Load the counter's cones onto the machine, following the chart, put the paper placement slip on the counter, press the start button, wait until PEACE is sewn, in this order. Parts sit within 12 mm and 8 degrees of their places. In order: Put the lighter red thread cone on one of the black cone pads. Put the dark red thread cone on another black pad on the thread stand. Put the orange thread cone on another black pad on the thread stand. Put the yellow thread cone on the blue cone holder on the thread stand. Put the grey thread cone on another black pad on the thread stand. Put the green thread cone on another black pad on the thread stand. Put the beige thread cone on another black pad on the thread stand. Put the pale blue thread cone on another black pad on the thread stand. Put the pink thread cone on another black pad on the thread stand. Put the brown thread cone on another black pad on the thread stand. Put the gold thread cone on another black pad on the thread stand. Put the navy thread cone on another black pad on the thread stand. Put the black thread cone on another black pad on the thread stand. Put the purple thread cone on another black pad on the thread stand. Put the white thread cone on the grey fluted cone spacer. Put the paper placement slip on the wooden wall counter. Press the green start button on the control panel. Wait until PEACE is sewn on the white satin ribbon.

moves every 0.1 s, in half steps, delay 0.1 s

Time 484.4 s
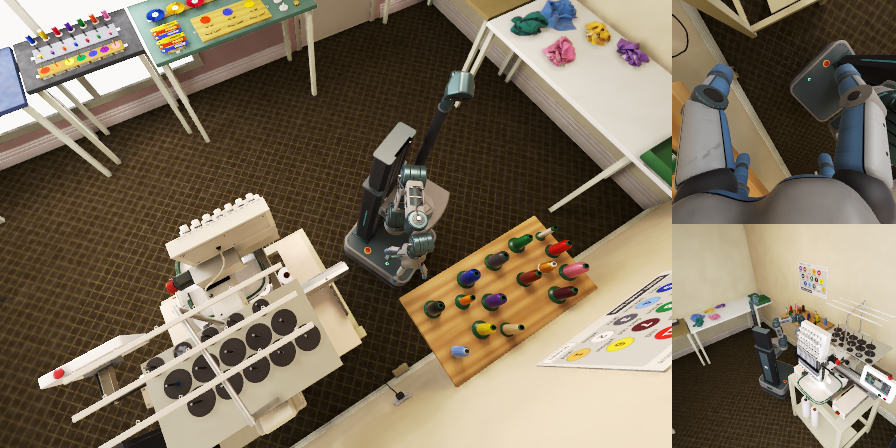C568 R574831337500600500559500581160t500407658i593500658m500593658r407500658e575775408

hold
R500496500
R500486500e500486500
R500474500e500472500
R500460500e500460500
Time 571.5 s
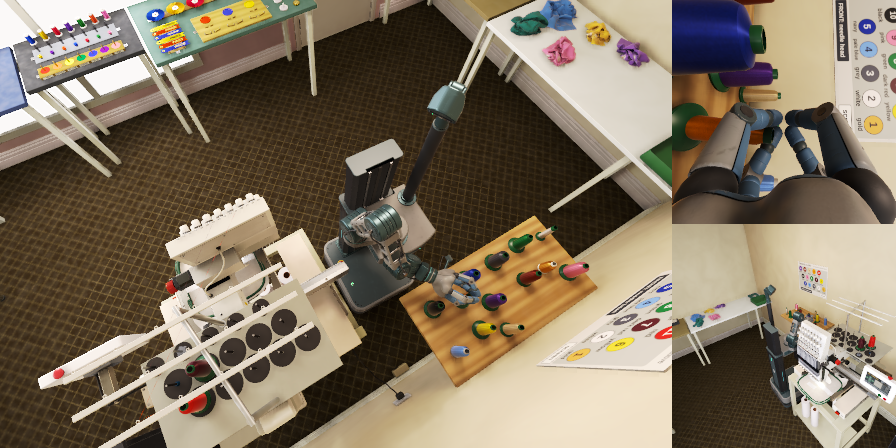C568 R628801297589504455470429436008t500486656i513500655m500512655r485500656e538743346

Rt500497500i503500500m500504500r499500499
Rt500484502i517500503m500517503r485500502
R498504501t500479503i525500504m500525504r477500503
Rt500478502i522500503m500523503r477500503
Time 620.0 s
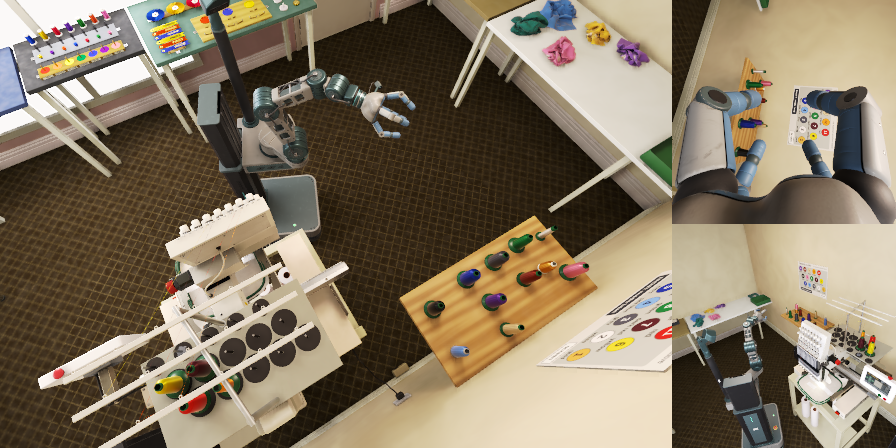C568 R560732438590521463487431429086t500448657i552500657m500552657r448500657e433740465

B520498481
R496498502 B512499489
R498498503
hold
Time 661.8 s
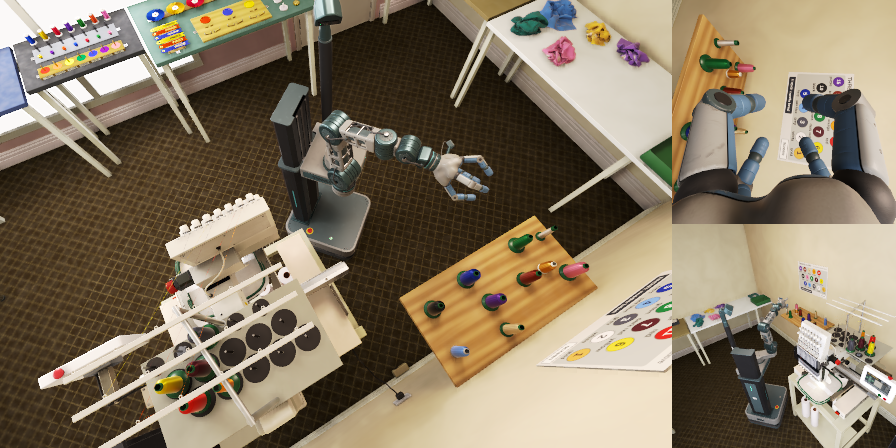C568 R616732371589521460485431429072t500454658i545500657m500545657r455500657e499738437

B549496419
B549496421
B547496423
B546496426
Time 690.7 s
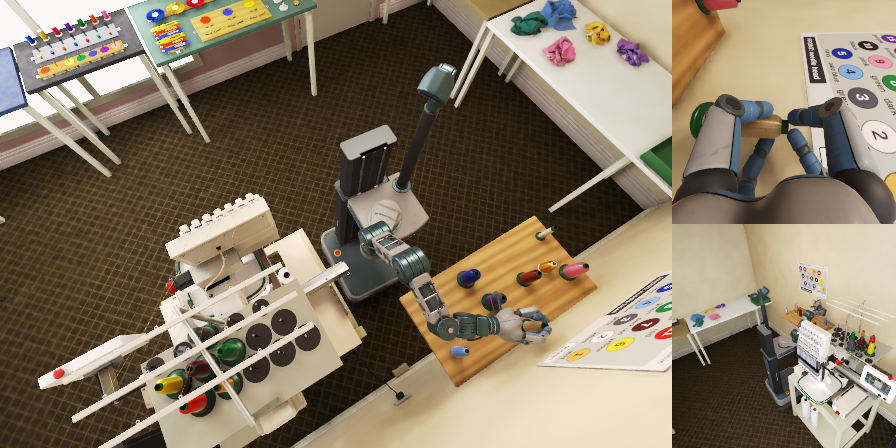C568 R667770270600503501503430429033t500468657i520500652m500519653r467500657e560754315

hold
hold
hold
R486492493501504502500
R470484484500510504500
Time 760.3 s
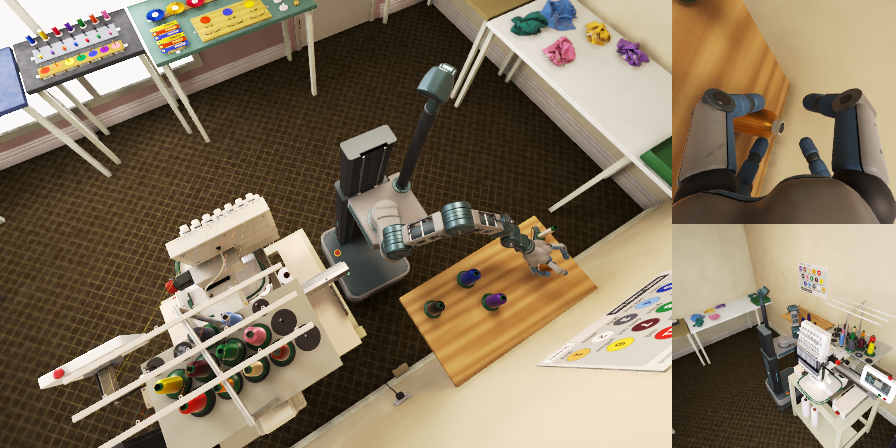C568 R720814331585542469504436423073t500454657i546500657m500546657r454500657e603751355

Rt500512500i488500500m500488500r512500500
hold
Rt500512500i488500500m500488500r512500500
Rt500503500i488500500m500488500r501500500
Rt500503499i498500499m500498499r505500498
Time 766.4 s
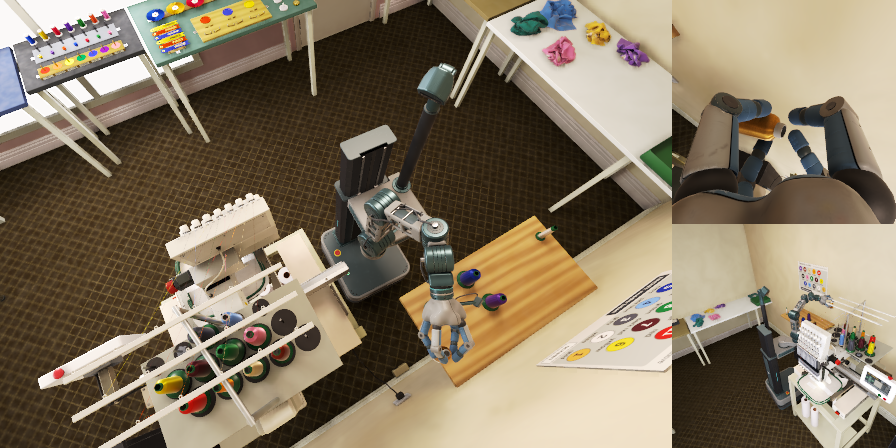C568 R574732247511542410433436462038t500465657i521500652m500522653r463500657e538737358

R500500500r517502494
Rr517502494
Rr517502494 B499500501
Rr517502494 B492500505
Rr517502494 B480500514
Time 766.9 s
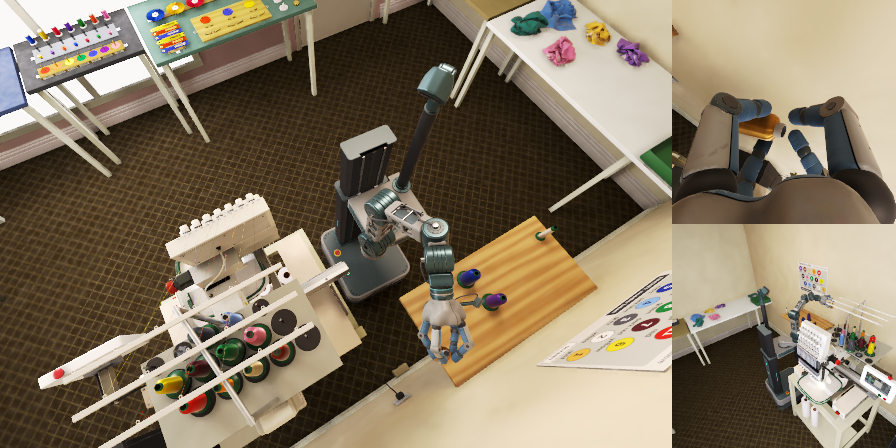C568 R574732246511542410433436462038t500465657i521500652m500522653r463500657e538737358

Rr517502494 B466499525
Rr517503494 B454499534
R500498504r517503494 B446498539
Rr517503494 B442498541
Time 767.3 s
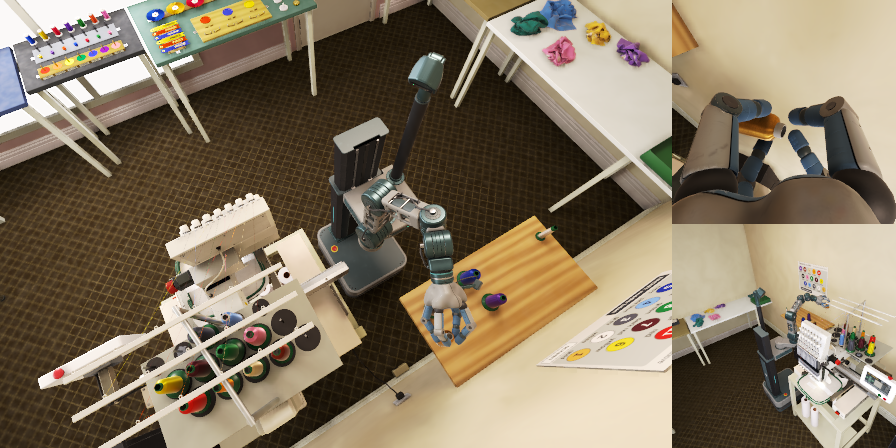C568 R578732260517542411436436457038t500465657i521500652m500522653r463500657e535737369

Rr517503494 B441498542
Rr517503494 B444498539
Rr517503494 B451498535
Rr517503494 B461499527
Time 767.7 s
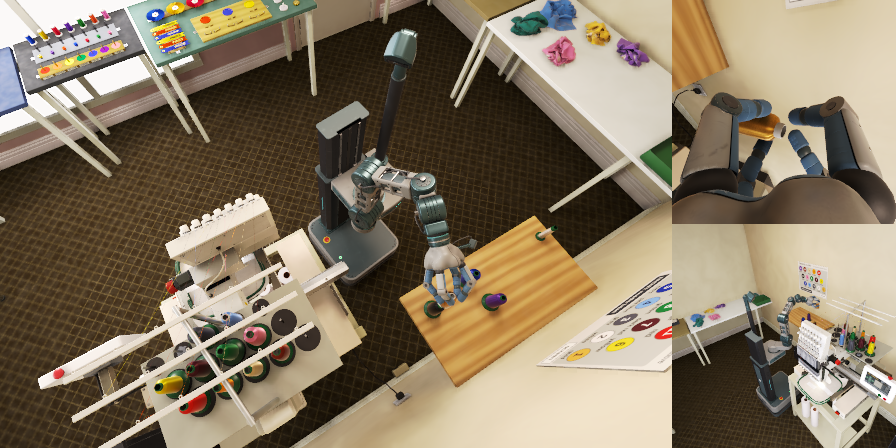C568 R583732284527542413441436451038t500465657i521500652m500522653r463500657e527737389

Rr517503494 B474499517
R501502496r517503494 B488500507
Rr517503494 B496500504
Rr517503494 B495500508
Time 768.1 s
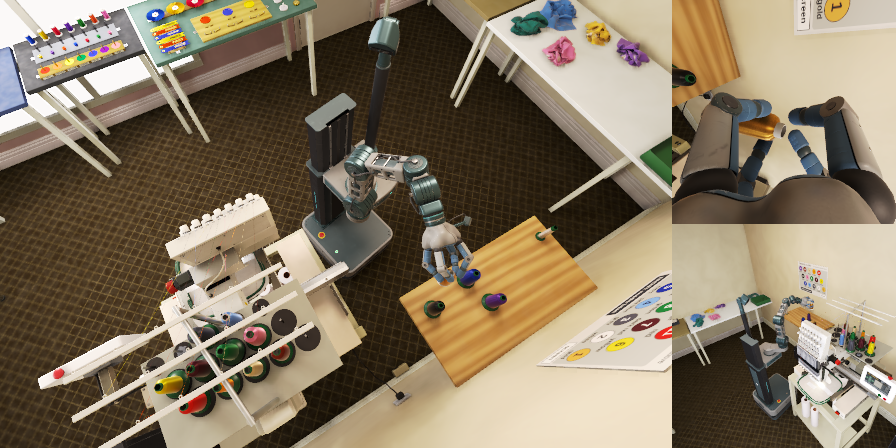C568 R584731301533542416445436446038t500465657i521500652m500522653r463500657e522737399

R498498501r517503494 B490499517
Rr517503494 B485499525
R501498502r517503494 B480499531
Rr517503494 B476499538
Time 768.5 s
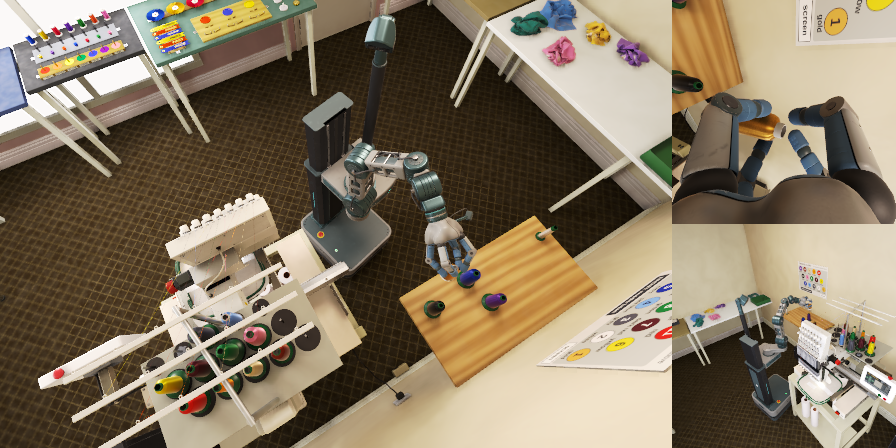C568 R588732305536542417447436444038t500465657i521500652m500522653r463500657e521737402

Rr517503494 B472498545
Rr517503494 B467498551
R500500502r517503494 B464498554
Rr517503494 B461498559
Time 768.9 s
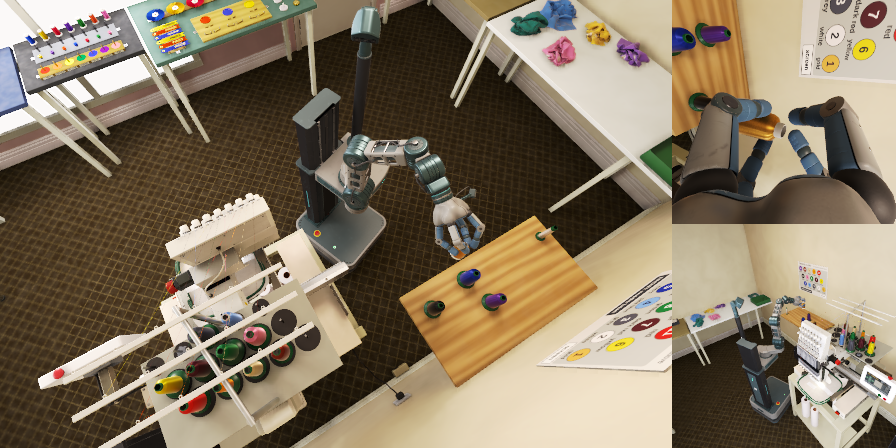C568 R600732326548542423456436437038t500465657i521500652m500522653r463500657e519737411

R500500502r517503494 B458497566
Rr517503494 B455497571
R500498502r517503494 B453496573
Rr517503494 B451496576
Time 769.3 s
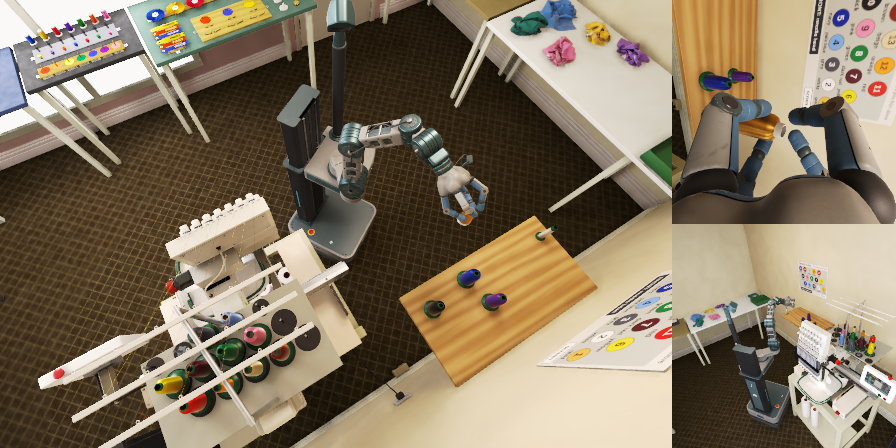C568 R609732357563542434469436429038t500465657i521500652m500522653r463500657e513737424

Rt500508498r517503494 B450496578
Rr517503494 B449496579
Rr517503494 B448496580
Rr517503494 B448496581
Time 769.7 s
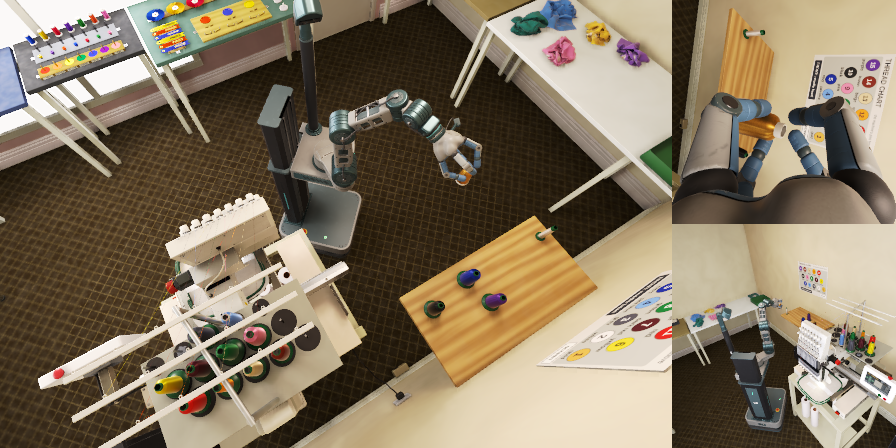C568 R612732396577542451487436424038t500464657i521500652m500522653r463500657e503737438

R499500502500498500500t500509497r517503494 B449496581
R500500500r517503494 B450495580
Rr517503494 B451496577
Rr517503494 B452496573
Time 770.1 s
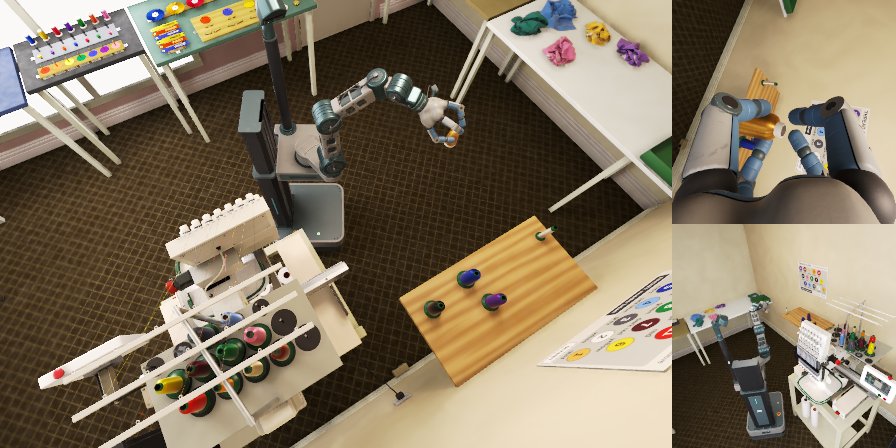C568 R605732436587542473508436423038t500464657i521500652m500522653r463500657e489737449

Rr517503494 B454496570
Rr517503494 B457496568
Rr517503494 B460497561
Rr517503494 B463497555
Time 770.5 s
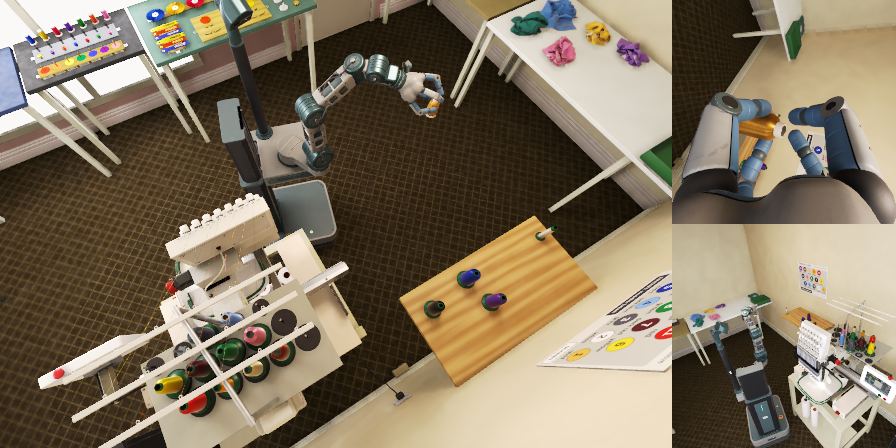C568 R592732466590542491523436426038t500464657i521500652m500522653r463500657e474737456

R500500497r517503494 B466497550
Rr517503494 B470498544
R502500499r517503494 B475498536
Rr517503494 B479498529
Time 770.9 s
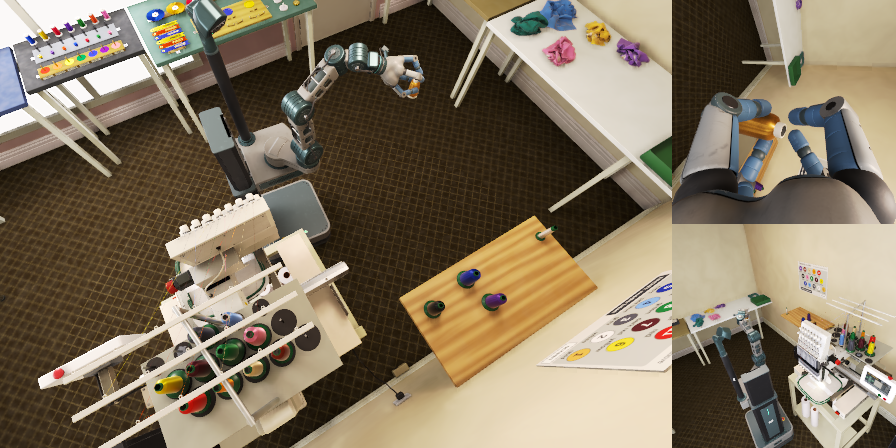C568 R577732490590542507535436432038t500464657i521500652m500522653r463500657e463737458

Rr517503494 B483499523
R499500498r517503494 B488499515
R502500496500502500500r517503494 B492499510
Rr517503494
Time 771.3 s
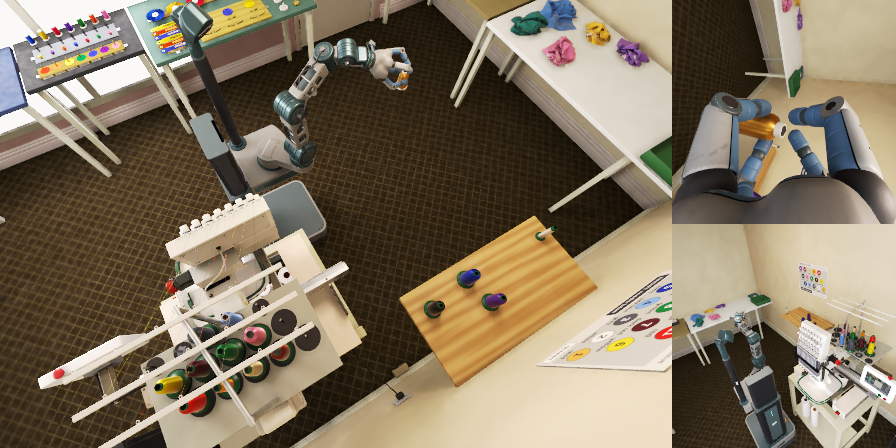C568 R566731500589542516542436435038t500464657i521500652m500522653r463500657e457737458

R501500502r517503494
Rr517503494
Rr517503494
Rr517503494
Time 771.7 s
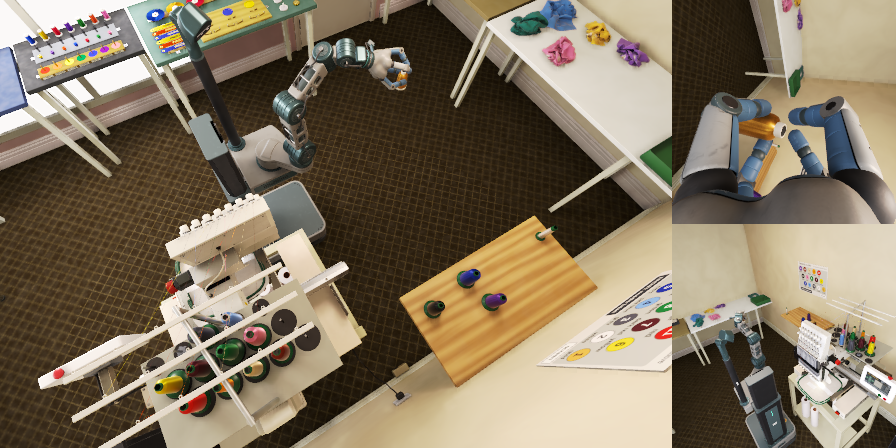C568 R565732500589542515541436435038t500464657i521500652m500522653r463500657e456737458

Rr517503494
Rr517503494
Rr517503494
Rr517503494
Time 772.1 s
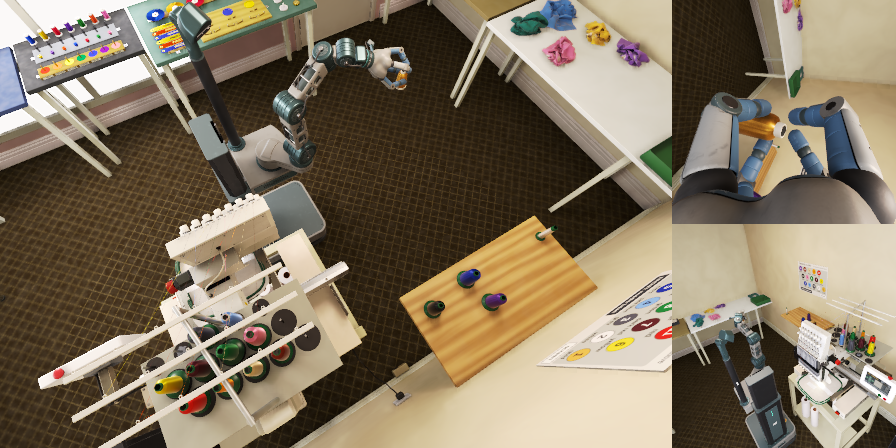C568 R565732501589542516542436435038t500464657i521500652m500522653r463500657e456737459

Rr517503494
Rr517503494
Rr517503494 B499500500
Rr517503494 B495500500
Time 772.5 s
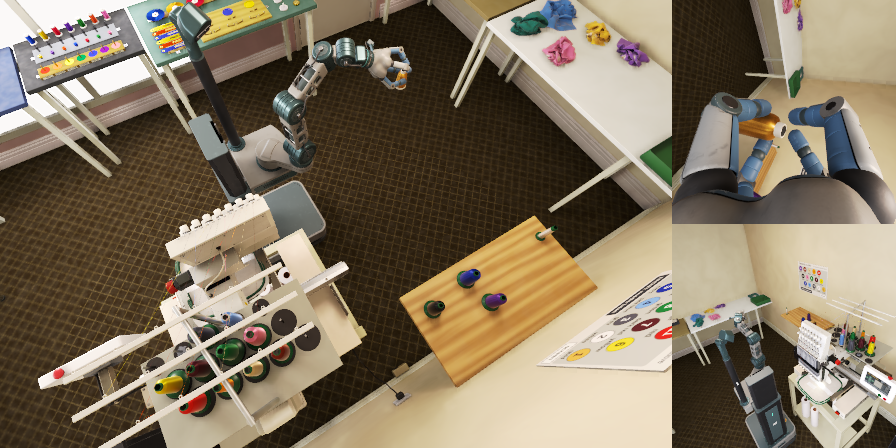C568 R565732501589542516542436435038t500464657i521500652m500522653r463500657e456737459

Rr517503494 B489500499
Rr517503494 B483500497
Rr517503494 B477500494
Rr517503494 B471501492
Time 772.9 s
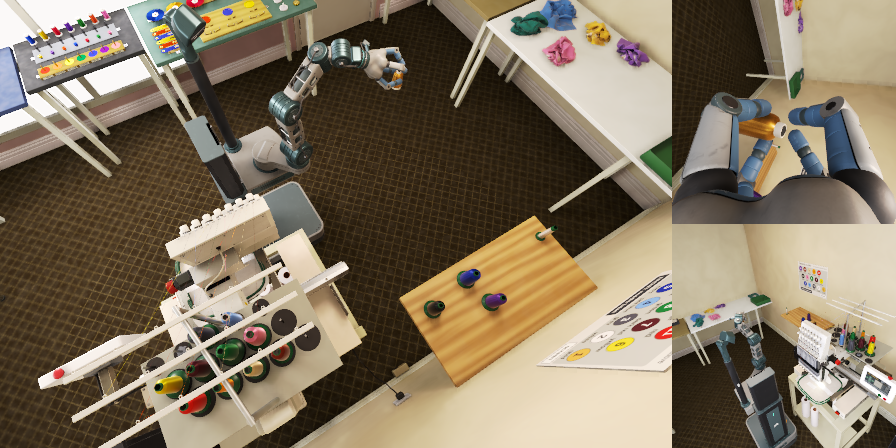C568 R560732500589542517543436436038t500464657i521500652m500522653r463500657e452737457

Rr517503494 B465501490
Rr517503494 B460501491
Rr517503494 B455501492
Rr517503494 B450502492
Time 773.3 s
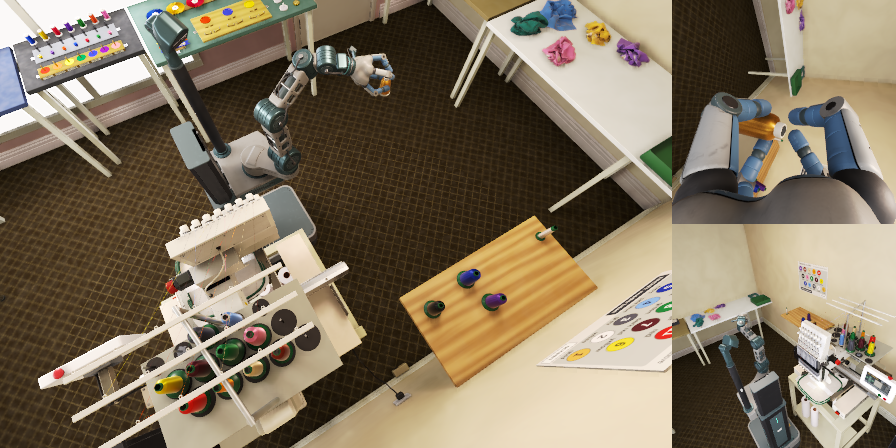C568 R546732491589542516542436436038t500464657i521500652m500522653r463500657e440737449

Rr517503494 B446502493
Rr517503494 B442502495
Rr517503494 B438502497
Rr517503494 B435502497
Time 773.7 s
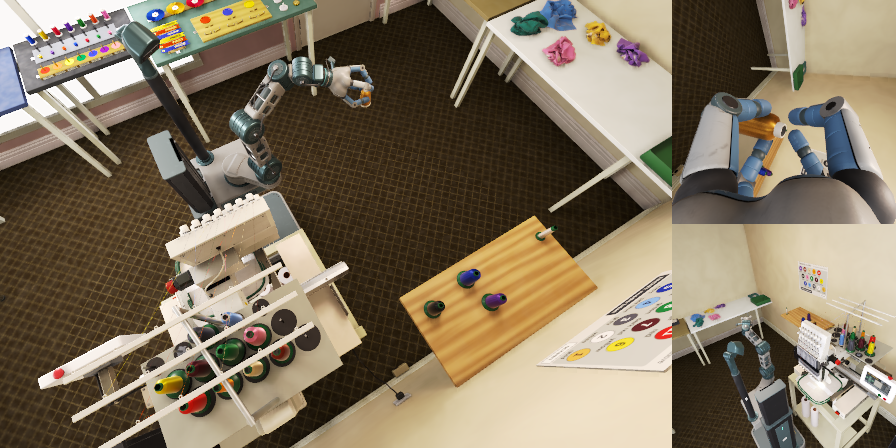C568 R526732476589542515541436435038t500464657i521500652m500522653r463500657e419737437

Rr517503494 B433502498
Rr517503494 B431501499
Rr517503494 B429501500
Rr517503494 B428501500
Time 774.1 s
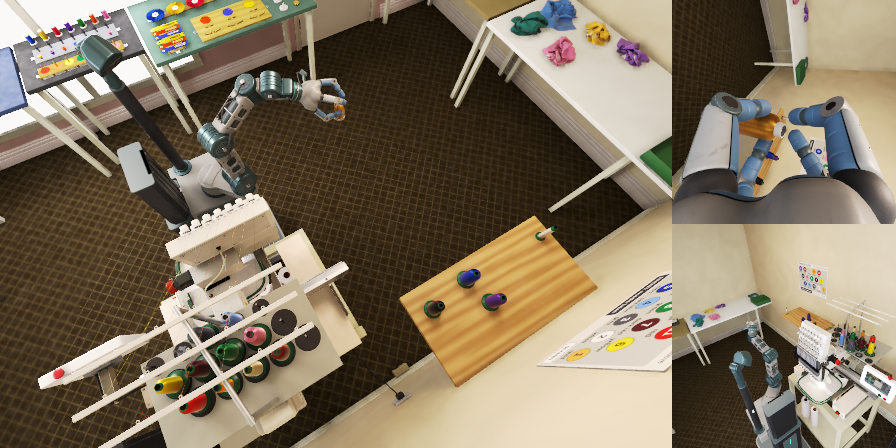C568 R500732460589542514541436435038t500464657i521500652m500522653r463500657e393737421

Rr517503494 B428501499
Rr517503494 B428501500
Rr517503494 B428501500
Rr517503494 B429501500
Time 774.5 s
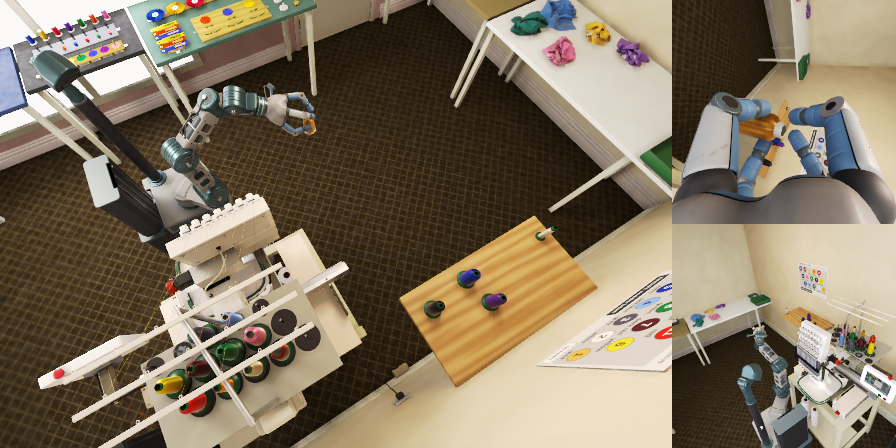C568 R472732443590542513540436434038t500464657i521500652m500522653r463500657e365737406

Rr517503494 B431501499
Rr517503494 B433501499
Rr517503494 B435500500
Rr517503494 B439500500
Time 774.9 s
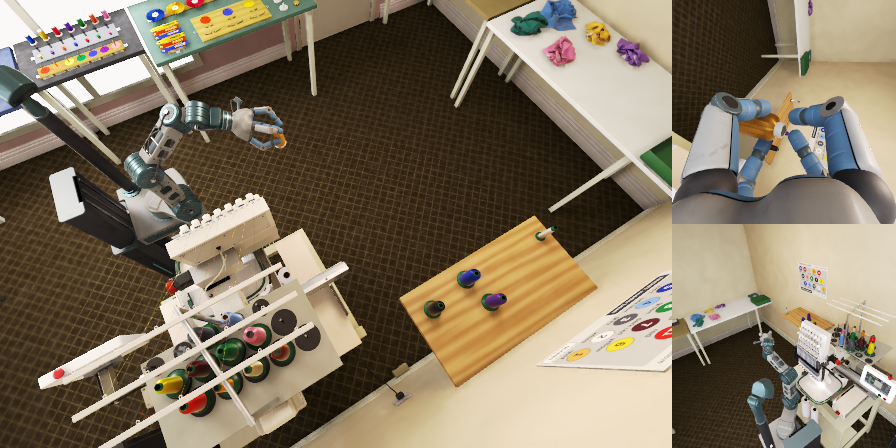C568 R445732427590542513540436434038t500464657i521500652m500522653r463500657e338737391

Rr517503494 B442500499
Rr517503494 B446500498
Rr517503494 B451500499
Rr517503494 B456500498
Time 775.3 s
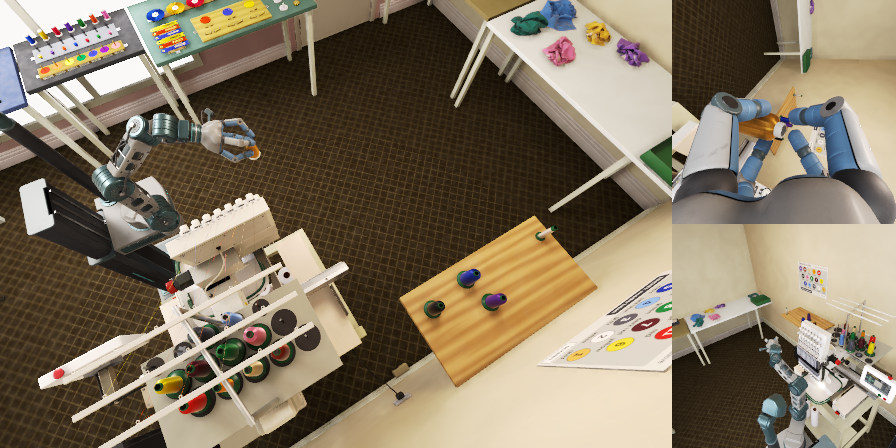C568 R425732416590542513539436434038t500464657i521500652m500522653r463500657e315737378

Rr517503494 B460500498
Rr517503494 B465500499
Rr517503494 B471500499
Rr517503494 B477500499
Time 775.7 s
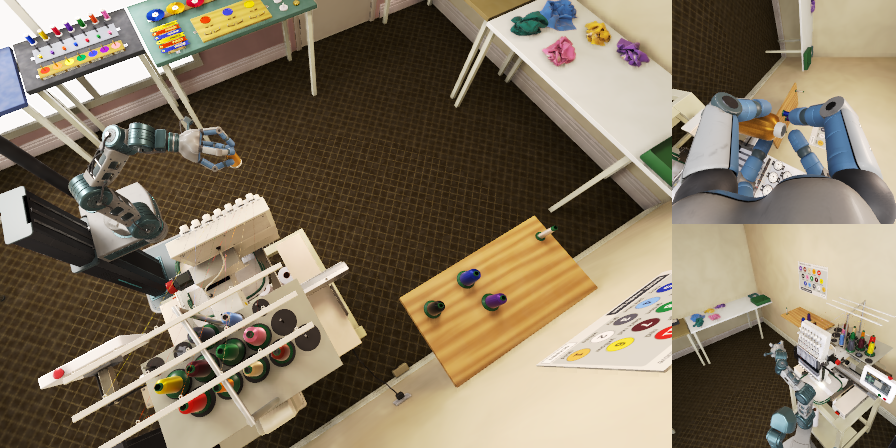C568 R408731406590542512539436434038t500464657i521500652m500522653r463500657e299737370

Rr517503494 B483500499
Rr517503494 B489500500
Rr517503494
Rr517503494
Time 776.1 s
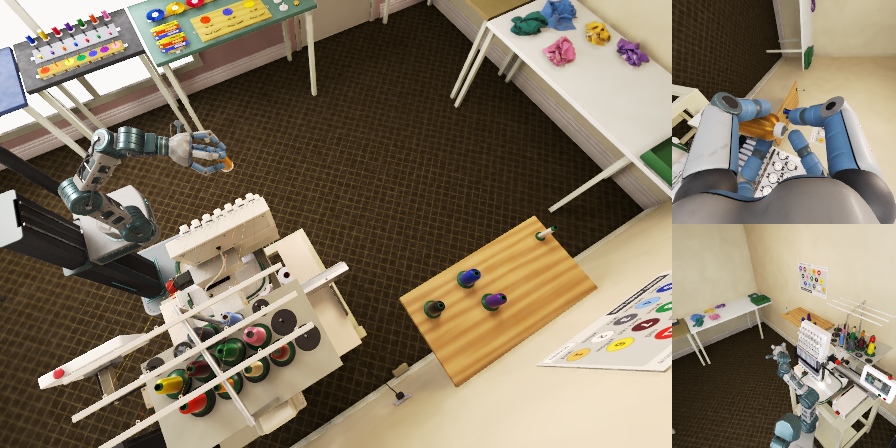C568 R402731404590542512539436434038t500464657i521500652m500522653r463500657e292737366

Rr517503494
Rr517503494
Rr517503494
Rr517503494
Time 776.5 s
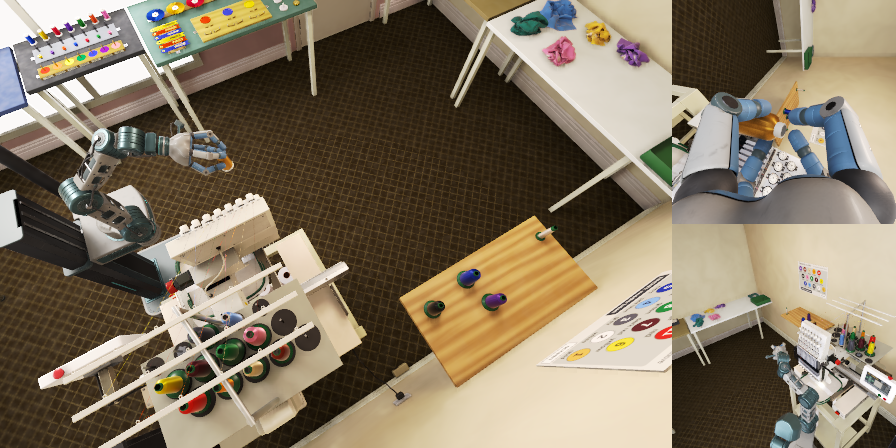C568 R402732404590542512539436434038t500464657i521500652m500522653r463500657e292737366

Rr517503494
Rr517503494
Rr517503494
Rr517503494
Rr517503494
R499500498r517503494
R498498489500498500500r517503494
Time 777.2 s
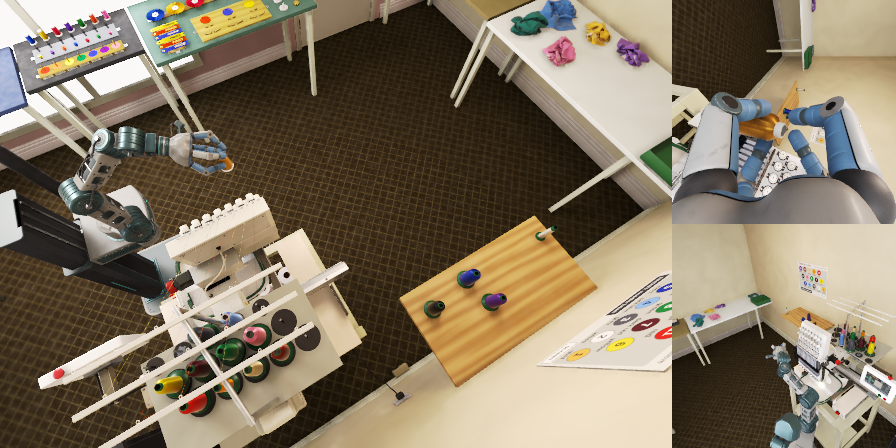C568 R403732404590542512539436434038t500464657i521500652m500522653r463500657e292737366

R496498479500496500500r517503494
R496496467500494500500r517503494
R491496456499494503500r517503494
R488494439499492503500r517503494
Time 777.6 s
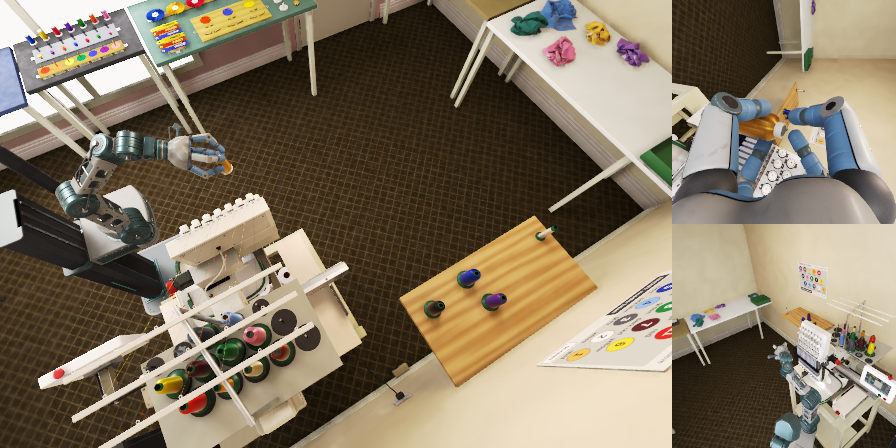C568 R402731400590542514541436435038t500464657i521500652m500522653r463500657e290737362

R479488421499492503500r517503494
R467484402500496504500r517503494
R458480394499500506500r517503494
R448478391499506506500r517503494
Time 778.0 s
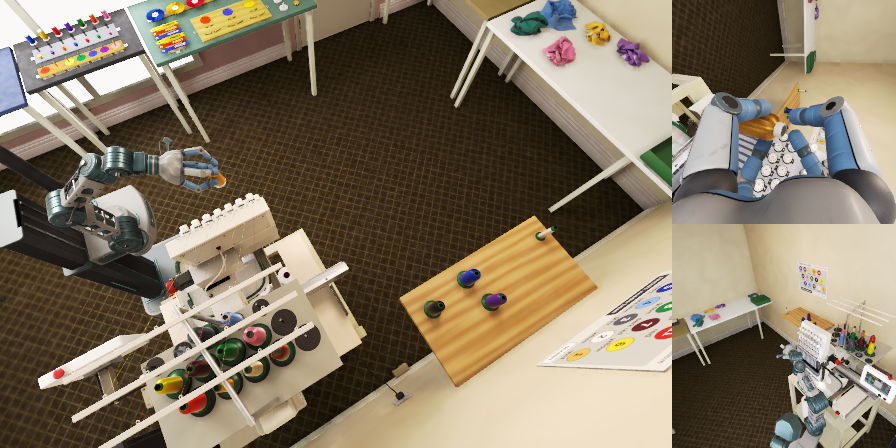C568 R398729384588545518545437437038t500464657i521500652m500522653r463500657e282737354

R440474389500510507500r517503494
R434472390498516508500r517503494
R432472391498520508500r517503494
R434474395498522508500r517503494
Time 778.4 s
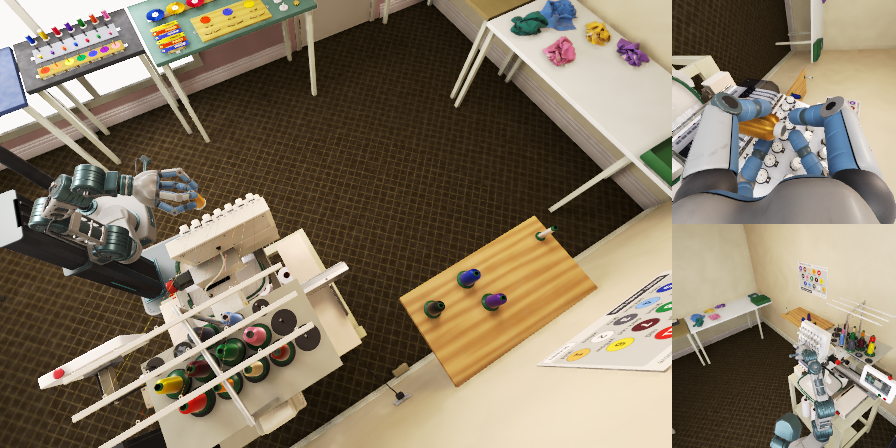C568 R385724360587549511543438434038t500464657i521500652m500522653r463500657e273737348

R439476394500526507500r517503494
R448480398500528507500r517503494
R460484402500528507500r517503494
R471486398500530504500r517503494
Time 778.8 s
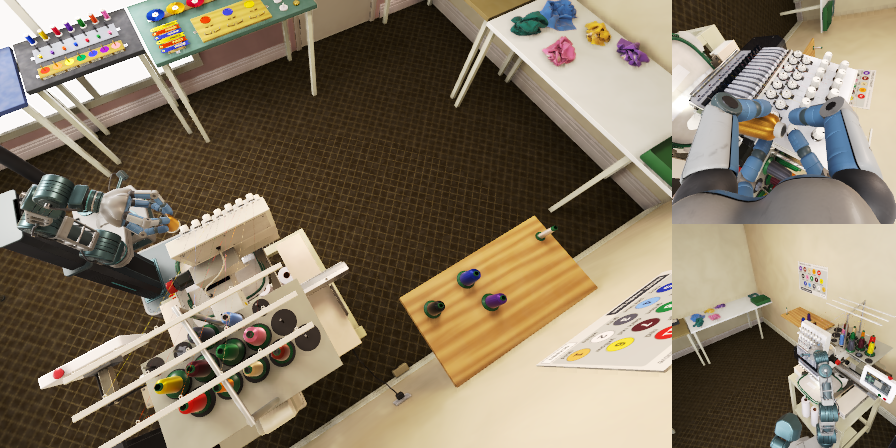C568 R372719338584553495534440428038t500464657i521500652m500522653r463500657e268736345

R478488389499532503500r517503494
R485490382500536500500r517503494
R493492375500536500500r517503494
R498494372499536498500r517503494
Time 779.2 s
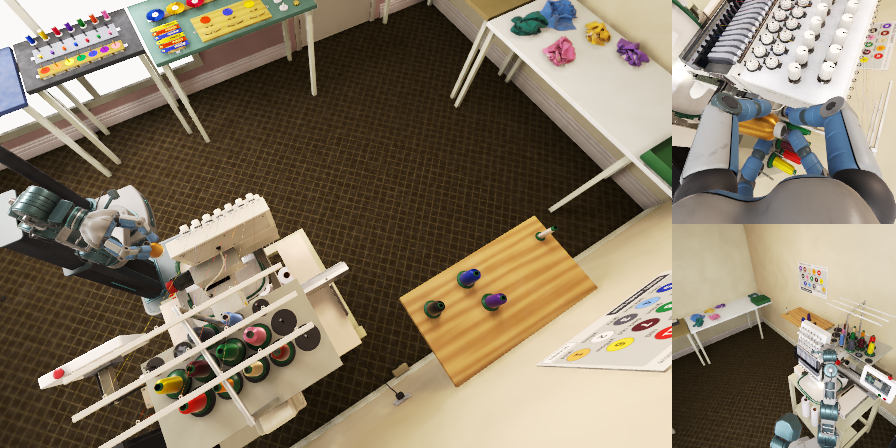C568 R367717315580555476518441421038t500464657i521500652m500522653r463500657e271736343

R502498367497534495500r517503494
R506500369493532493500r517503494
R506502366492530491500r517503494
R509504367492526491500r517503494
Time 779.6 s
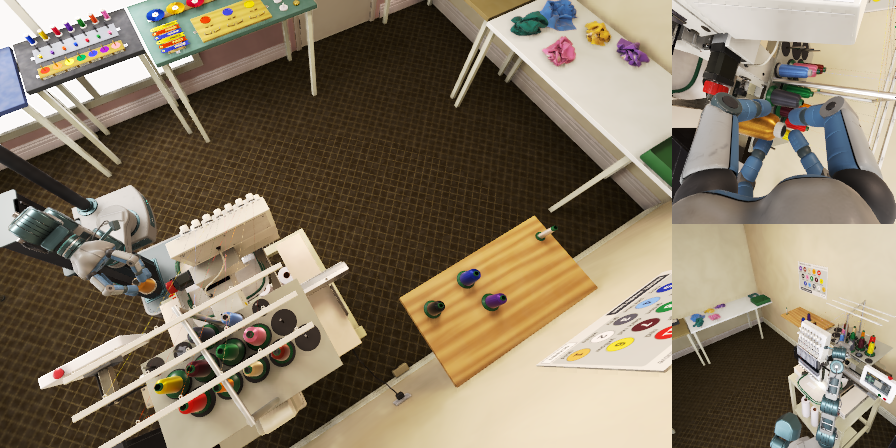C568 R366716287573553457497439421038t500464657i521500652m500522653r463500657e278737338

R509506367491522489500r517503494
R507508368490520487500r517503494
R504510377490518487500r517503494
R504508394491514489500r517503494
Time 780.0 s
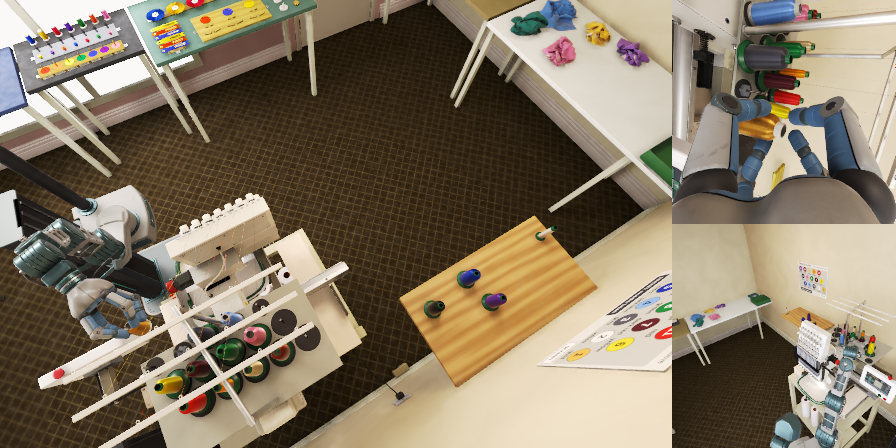C568 R367718263569546444482436425038t500464657i521500652m500522653r463500657e285740329

R503506414492510491500r517503494
R501504438493506493500r517503494
R500502462r517503494
R499500484496502498500r517503494
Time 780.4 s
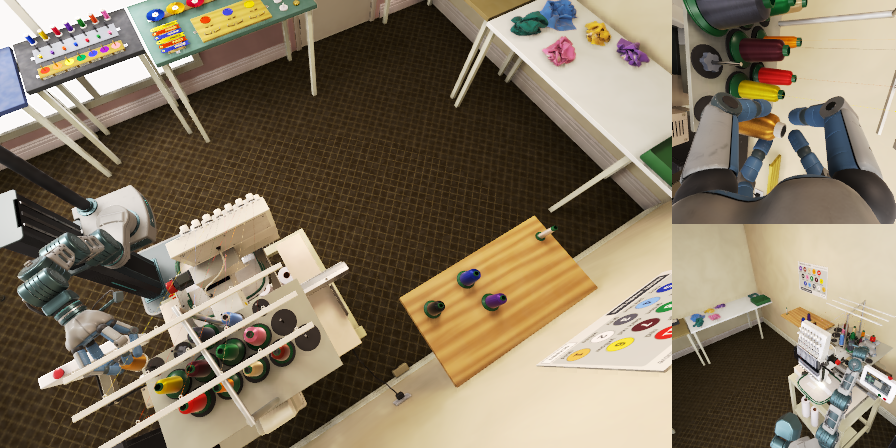C568 R367720240566538435471434431038t500464657i521500652m500522653r463500657e288744320

Rr517503494
Rr517503494
Rr517503494
Rr517503494
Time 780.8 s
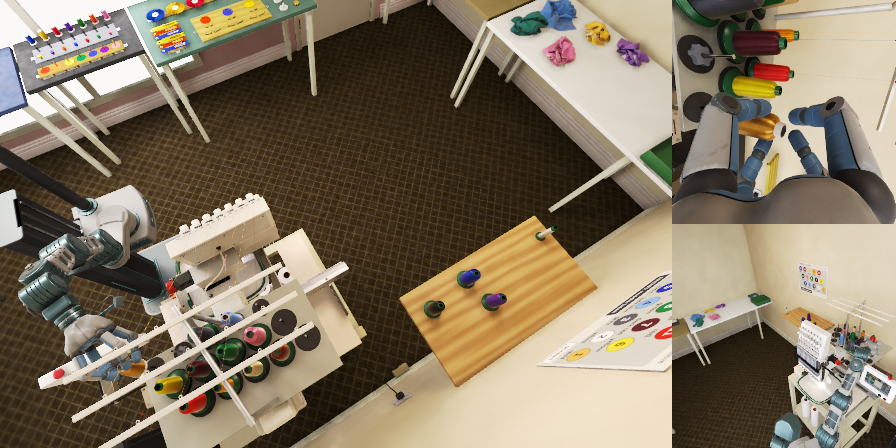C568 R367720238566536434470433432038t500464657i521500652m500522653r463500657e288745319

R503504501r517503494
R504508502r517503494
R503516501r517503494
R502522499501498502500r517503494
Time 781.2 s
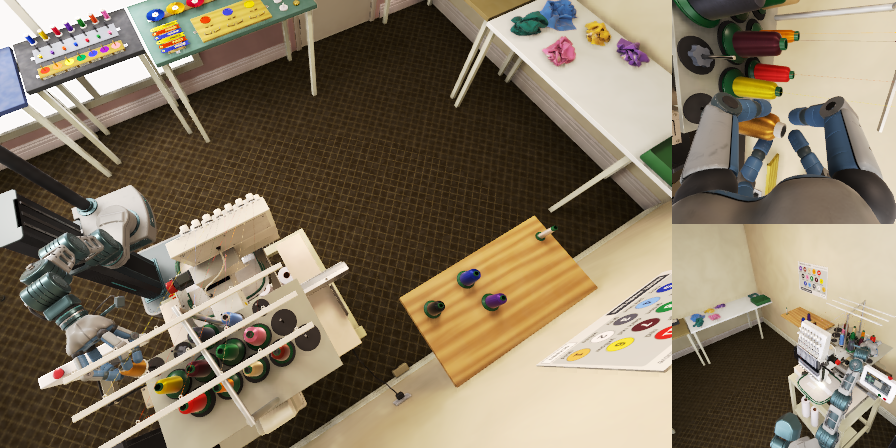C568 R368721238566536434469433432038t500464657i521500652m500522653r463500657e287744320

R502528499504498502500r517503494
R503534498505500504500r517503494
R505538497505500504500r517503494
R503540498505500504500r517503494
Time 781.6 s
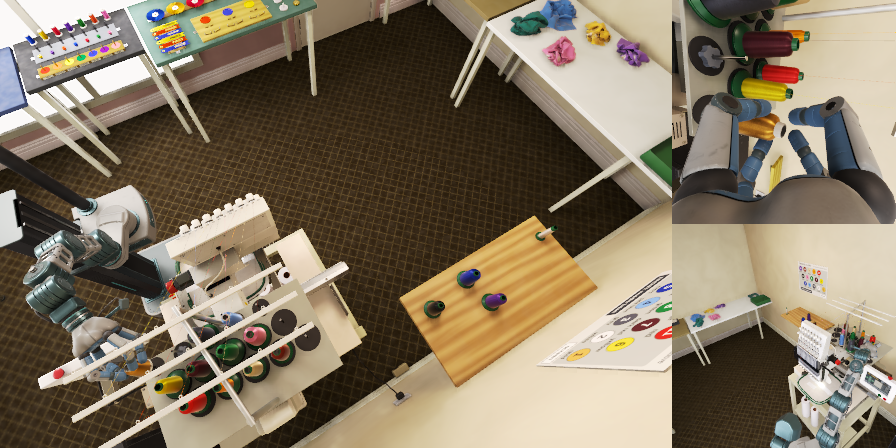C568 R368726238566539435471434431038t500464657i521500652m500522653r463500657e285743322

R501540497506500506500r517503494
R503538498504500507500r517503494
R504534500503500505500r517503494
R503528501r517503494
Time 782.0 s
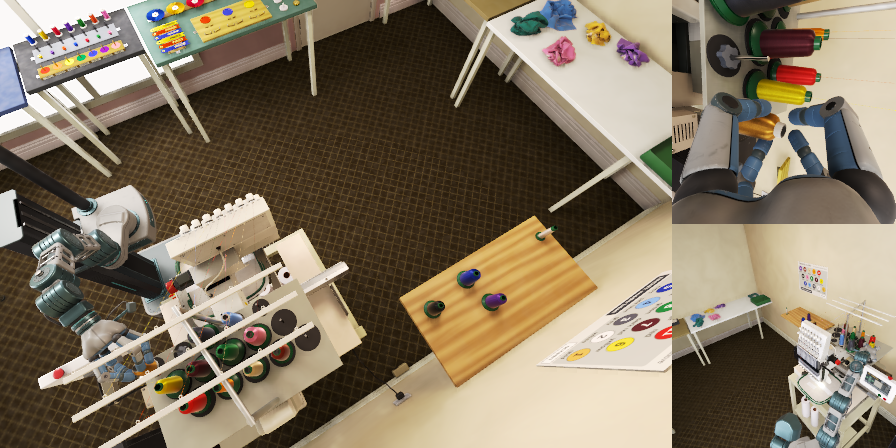C568 R369734237565543437473435429038t500464657i521500652m500522653r463500657e283742323

R497518499r517503494
R498510501r517503494
R501504502r517503494
Rr517503494
